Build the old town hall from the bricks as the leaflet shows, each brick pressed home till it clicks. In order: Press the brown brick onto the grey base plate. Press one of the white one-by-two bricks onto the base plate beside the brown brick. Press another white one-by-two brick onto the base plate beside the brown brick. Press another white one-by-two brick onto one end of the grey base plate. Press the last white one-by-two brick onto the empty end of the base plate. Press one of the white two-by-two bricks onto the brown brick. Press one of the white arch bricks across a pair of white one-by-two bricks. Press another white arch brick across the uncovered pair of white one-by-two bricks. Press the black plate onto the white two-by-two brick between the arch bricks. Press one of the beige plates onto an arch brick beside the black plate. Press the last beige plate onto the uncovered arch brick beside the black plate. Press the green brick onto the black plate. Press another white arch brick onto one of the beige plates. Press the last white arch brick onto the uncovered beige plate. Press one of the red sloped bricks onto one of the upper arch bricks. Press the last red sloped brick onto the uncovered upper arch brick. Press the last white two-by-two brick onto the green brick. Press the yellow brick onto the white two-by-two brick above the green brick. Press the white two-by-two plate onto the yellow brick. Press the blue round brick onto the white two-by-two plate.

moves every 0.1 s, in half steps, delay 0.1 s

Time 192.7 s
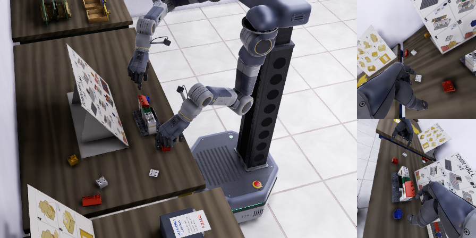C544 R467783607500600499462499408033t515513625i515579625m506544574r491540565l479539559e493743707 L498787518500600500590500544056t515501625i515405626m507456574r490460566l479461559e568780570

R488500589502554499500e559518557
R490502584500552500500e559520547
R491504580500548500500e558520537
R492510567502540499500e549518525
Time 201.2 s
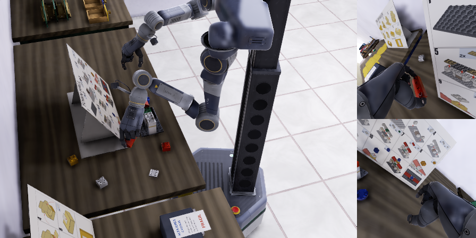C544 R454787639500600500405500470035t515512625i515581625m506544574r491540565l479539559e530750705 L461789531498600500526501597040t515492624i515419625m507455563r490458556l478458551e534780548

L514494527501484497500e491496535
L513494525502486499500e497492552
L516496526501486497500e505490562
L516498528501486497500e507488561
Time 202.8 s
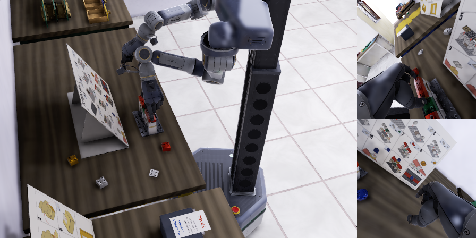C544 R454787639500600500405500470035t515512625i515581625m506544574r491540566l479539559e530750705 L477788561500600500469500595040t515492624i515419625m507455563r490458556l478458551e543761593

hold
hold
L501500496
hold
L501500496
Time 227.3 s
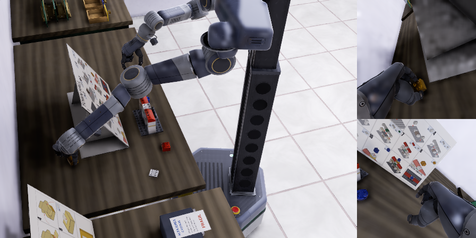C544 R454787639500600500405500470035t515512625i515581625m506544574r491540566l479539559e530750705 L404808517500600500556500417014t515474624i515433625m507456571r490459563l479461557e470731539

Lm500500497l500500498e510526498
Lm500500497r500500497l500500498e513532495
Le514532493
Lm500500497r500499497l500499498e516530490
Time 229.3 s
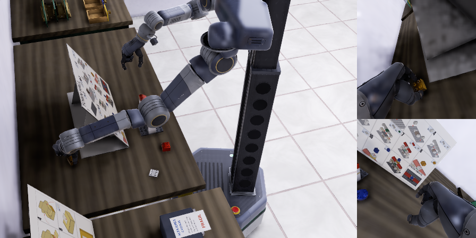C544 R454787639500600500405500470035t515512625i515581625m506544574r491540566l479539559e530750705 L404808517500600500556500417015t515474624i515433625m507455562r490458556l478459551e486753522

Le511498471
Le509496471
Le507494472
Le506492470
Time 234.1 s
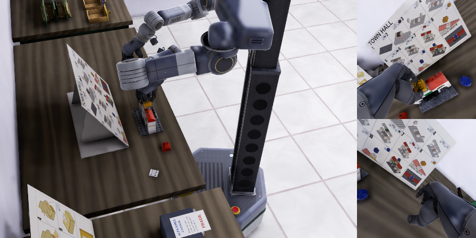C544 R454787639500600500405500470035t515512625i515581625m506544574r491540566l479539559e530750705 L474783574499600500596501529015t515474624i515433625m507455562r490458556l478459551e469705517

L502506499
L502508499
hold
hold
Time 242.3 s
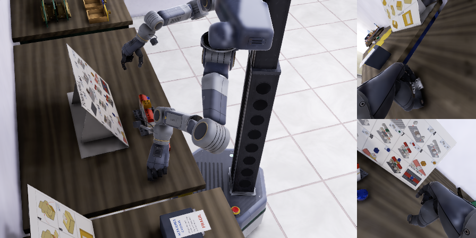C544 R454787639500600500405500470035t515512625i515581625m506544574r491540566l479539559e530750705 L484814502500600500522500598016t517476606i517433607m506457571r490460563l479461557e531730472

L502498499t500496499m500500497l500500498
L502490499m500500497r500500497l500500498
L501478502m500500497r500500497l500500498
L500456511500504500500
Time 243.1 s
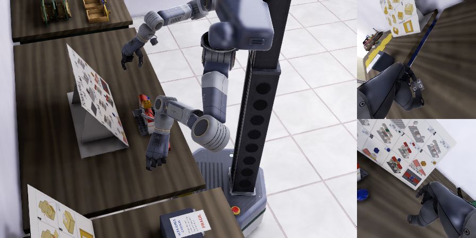C544 R454787639500600500405500470035t515512625i515581625m506544574r491540566l479539559e530750705 L483800510500600500534500594015t517475607i518433608m506457565r490459557l479460552e525725472

L485452612500548500500e408516533
L485460618500548500500e400526547
L486464620500548500500m500499499r500498499l500499499e395526561
L486466620502550499500e400520570
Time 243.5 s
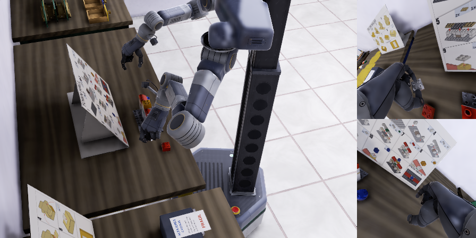C544 R454787639500600500405500470035t515512625i515581625m506544574r491540566l479539559e530750705 L479789535500600500564500577016t517475607i518433608m506456563r490459556l478459551e503730482

L485466618503550501500e409514577
L486468615501548502500e401484586
L488470608500546500500e400446589
L489482593502540499500e429450574
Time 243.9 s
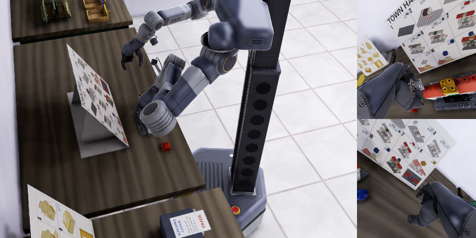C544 R454787639500600500405500470035t515512625i515581625m506544574r491540566l479539559e530750705 L476782560500600500588500548016t517475607i518433608m506455562r490457556l478458551e481726501

L492496573503530501500e460480555
L498508541503518501500e483498530
L501516515e495502510
L500512500500502500500e502502499
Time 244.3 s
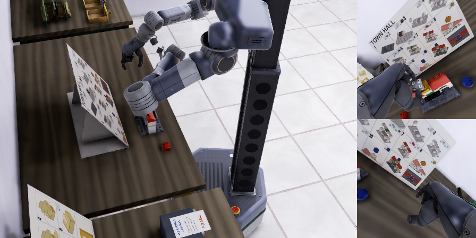C544 R454788639500600500405500470035t515512625i515581625m506544574r491540566l479539559e530751705 L474782574500600500595500530016t517475607i518433608m506455562r490457556l478458551e476724509

hold
L502500499
hold
L502500499503500501500
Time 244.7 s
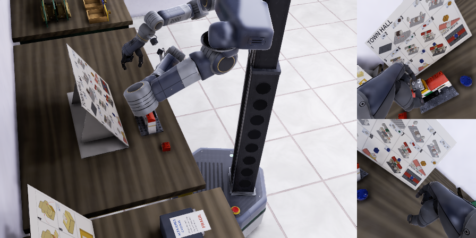C544 R454787639500600500405500470035t515512625i515581625m506544574r491540566l479539559e530750705 L474783574500600500595500530016t517475607i518433608m506455562r490457556l478458551e476724509

L501500497510500503500
L503500497522500507500
L502500495536500511500
L502502493543502514500e561492414
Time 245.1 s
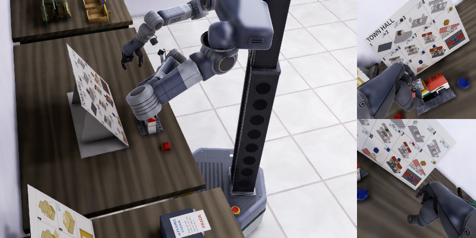C544 R454788639500600500405500470035t515512625i515581625m506544574r491540566l479539559e530750705 L473784574495599516595500530016t517475607i518433608m506455562r490457556l478458551e482724500

L504502494539502514500
L505500496529502509500
L504500499514500503500
L502502499
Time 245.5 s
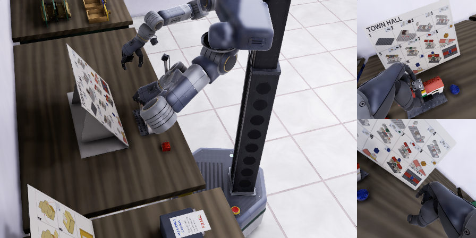C544 R454787639500600500405500470035t515512625i515581625m506544574r491540566l479539559e530751705 L474784574489592537596500529016t517475607i518433608m506455562r490457556l478458551e492723488

L501504502
L500506500500500500500
L502506499
L502506499
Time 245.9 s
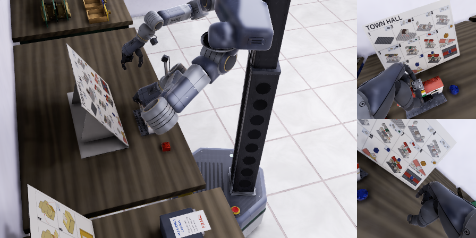C544 R454787639500600500405500470035t515512625i515581625m506544574r491540566l479539559e530751705 L474785574489592537596500529016t517475607i518433608m506455562r490457556l478458551e492724488

L502504499
hold
hold
L502498499
L502494499
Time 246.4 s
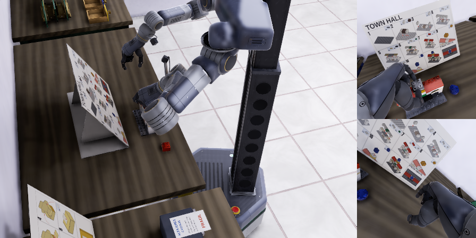C544 R454787639500600500405500470035t515512625i515581625m506544574r491540566l479539559e530751705 L474785574489592537596500529016t517475607i518433608m506455562r490457556l478458551e492724488

hold
hold
L502502499
L502506499e496496506
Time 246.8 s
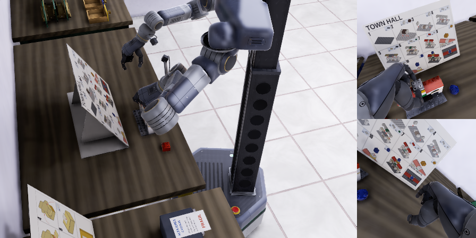C544 R454787639500600500405500470035t515512625i515581625m506544574r491540566l479539559e530751705 L474785574489592537596500529016t517475607i518433608m506455562r490457556l478458551e492724488

L502506499e495496504
Le499500503
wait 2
L502498499
L502494499
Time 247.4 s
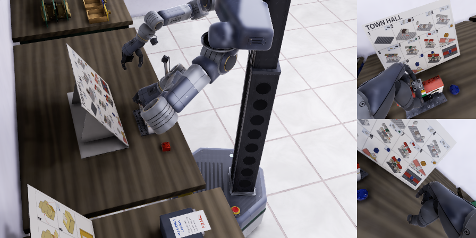C544 R454787639500600500405500470035t515512625i515581625m506544574r491540565l479539559e530751705 L474785574489592537596500529016t517475607i518433608m506455562r490457556l478458551e491724488

L502494499497500499500
L502496499496498499500
L503502501
L503506501
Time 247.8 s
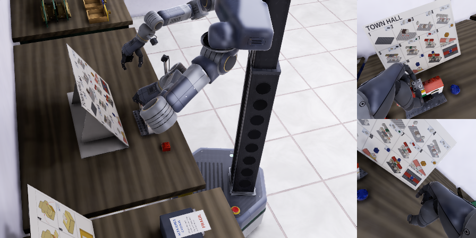C544 R454787639500600500405500470035t515512625i515581625m506544574r491540566l479539559e530751705 L473785574489593535595500530016t517475607i518433608m506455562r490457556l478458551e490724489

hold
hold
L502498499
L502494499
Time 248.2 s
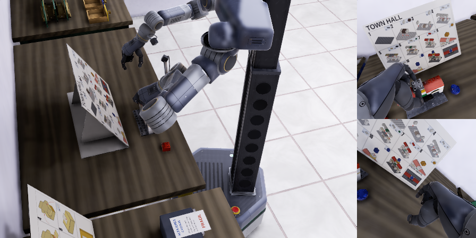C544 R454787639500600500405500470035t515512625i515581625m506544574r491540566l479539559e530751705 L474785574489593535595500530016t517475607i518433608m506455562r490457556l478458551e490724489

hold
L502496499498500501500
L502502499
L502506499
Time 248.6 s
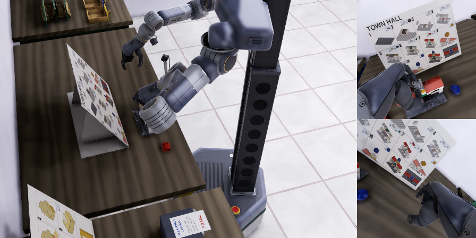C544 R454787639500600500405500470035t515512625i515581625m506544574r491540565l479539559e530751705 L473785574489593534595501530016t517475607i518433608m506455562r490457556l478458551e490725490

hold
hold
L502498499
L502494499
L500494500497500499500
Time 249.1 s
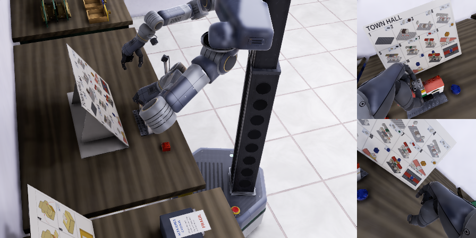C544 R454787639500600500405500470035t515512625i515581625m506544574r491540566l479539559e530751705 L473785574489593534595501530016t517475607i518433608m506455562r490457556l478458551e490725490

hold
L502502499497500499500
L502506499
hold
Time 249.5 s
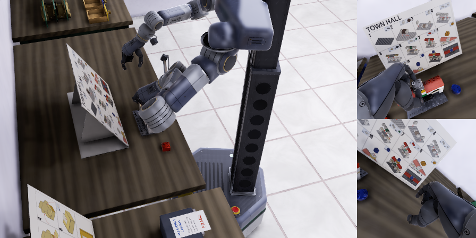C544 R454787639500600500405500470035t515512625i515581625m506544574r491540566l479539559e530751705 L473785574490594532595500530016t517475607i518433608m506455562r490457556l478458551e490725490

hold
L502498499
L502494499
hold
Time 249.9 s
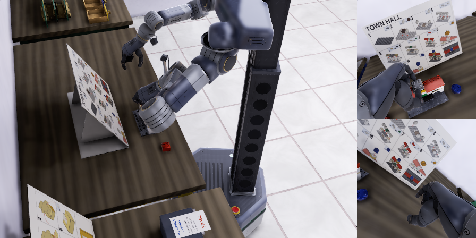C544 R454787639500600500405500470035t515512625i515581625m506544574r491540566l479539559e530751705 L473785574490594532595500530016t517475607i518433608m506455562r490457556l478458551e490725490

L502498499498500501500
L502502499
L502506499e497498503
Le497496503
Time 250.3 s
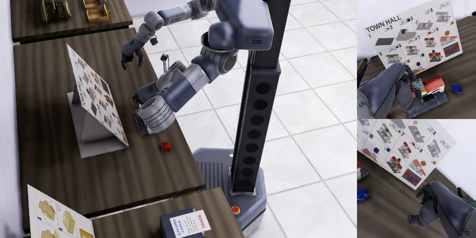C544 R454787639500600500405500470035t515512625i515581625m506544574r491540565l479539559e530750705 L473785574490594531595500530016t517475607i518433608m506455562r490457556l478458551e489725491

L502502499
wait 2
L502498499
L502494499
L500494500501500502500
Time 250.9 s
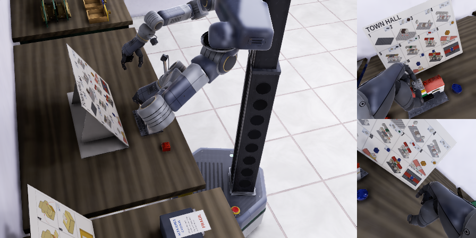C544 R454788639500600500405500470035t515512625i515581625m506544574r491540566l479539559e530751705 L473785574490594531595500530016t517475607i518433608m506455562r490457556l478458551e489724491

hold
L501504497
L504508499
hold
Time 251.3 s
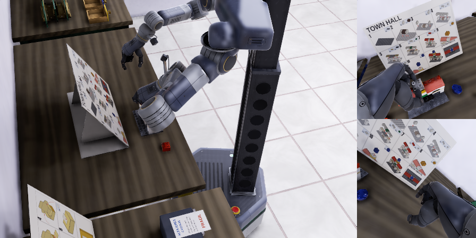C544 R454787639500600500405500470035t515512625i515581625m506544574r491540566l479539559e530750705 L473785574489594532595501530016t517475607i518433608m506455562r490457556l478458551e489724491

hold
L502502499
hold
Lt499498499i500504498
L502504499t500499500i500502500
L502506499t500501500i500499500
L502502499t500503500i500498500
L502496499t500504500i500496500
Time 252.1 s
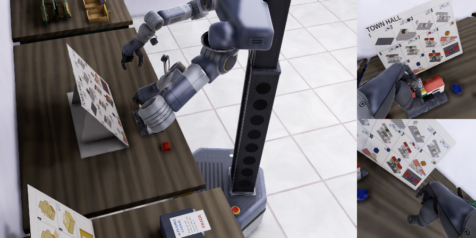C544 R454787639500600500405500470035t515512625i515581625m506544574r491540566l479539559e530750705 L473786574489594532595501530017t517475607i518433608m506455562r490457556l478458551e489725491

L502482499t499505500i499495500
L500474500498500501500t498510504i498488503m500501505r500502504l500502504
L491480499488500496500m500502507r500501504l500501503e478484516
L482492498478500491500t499506503m500501508r500502507l501502506e465482532
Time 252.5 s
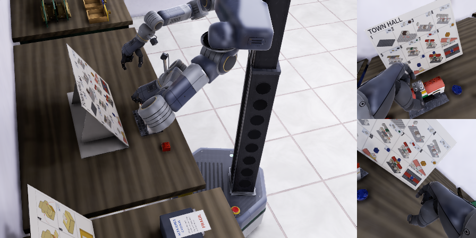C544 R454787639500600500405500470035t515512625i515581625m506544574r491540565l479539559e530751705 L473782574490595530595501530029t516483609i516424610m506456565r490458558l478459552e487723492

L478498497473500491500m500500507r500500504l501500503e461482540
L478498497471500491500m500500505r500500504l500500503
L478498497471500491500r500500502l500500502
L480498497474500492500r500500502
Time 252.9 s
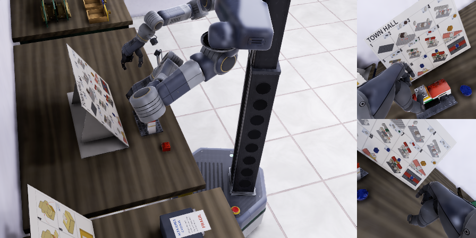C544 R454787639500600500405500470035t515512625i515581625m506544574r491540566l479539559e530751705 L468782572497599510595500530035t515487611i515419611m506456573r490459563l478460557e479719501

L489502498483500495500
L497510499r500501501l501500501
L502526499r500501501
L503538497
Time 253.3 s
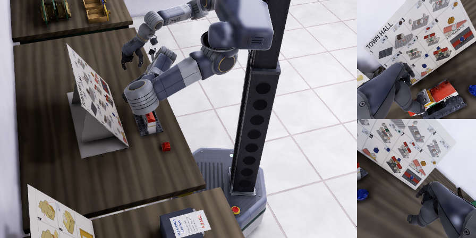C544 R454787639500600500405500470035t515512625i515581625m506544574r491540565l479539559e530750705 L466783572500600500595500530034t515487610i515419611m506457574r490459565l479460558e477720504

L503536497r500500501l500501501e501512504
L501534496e499508509
L501536496
L500532494t502503504
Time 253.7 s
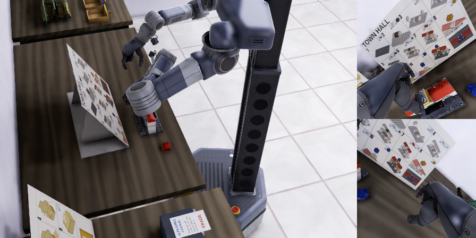C544 R454787639500600500405500470035t515512625i515581625m506544574r491540565l479539559e530750705 L466785572502600501596498529032t513485607i515419611m506457574r490460566l479461559e478720504

L502500493
L502466493t503504505
L501464497t502504504e495486504
Lt500501500e495488504
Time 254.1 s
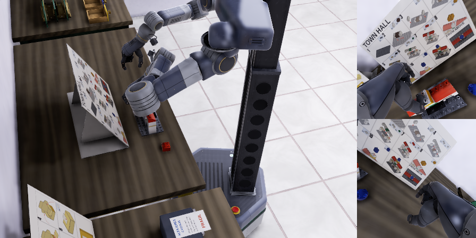C544 R453788639500600500405500470035t515512625i515581625m506544574r491540566l479539559e530751705 L465781571501600500595498530036t516488611i515419611m506457574r490460566l479461560e477718503

L504494501t499499498
Lt499498498
hold
hold
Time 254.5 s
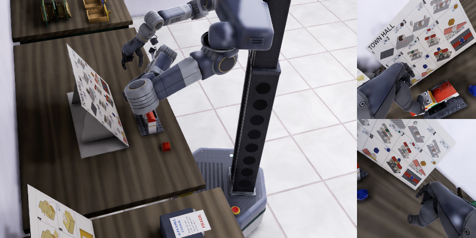C544 R454787639500600500405500470035t515512625i515581625m506544574r491540565l479539559e530750705 L466780571500600500596500530035t515488610i515419611m506457574r490460566l479461560e477718504

L501500497
L501500497
hold
hold
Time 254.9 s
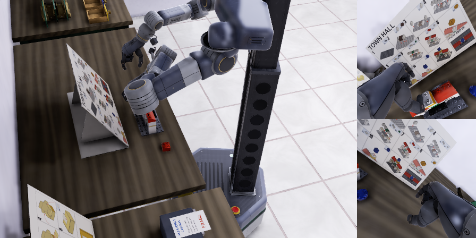C544 R454787639500600500405500470035t515512625i515581625m506544574r491540566l479539559e530750705 L466780571500600500595500530034t515487610i515419611m506457574r490460566l479461560e477718504

R505502492500504500500 L502500489
R510506481500510500500 L505500477500502500500
R518512466500518500500 L504500458500504500500
R525518453500528500500 L505498437500506500500e550470431
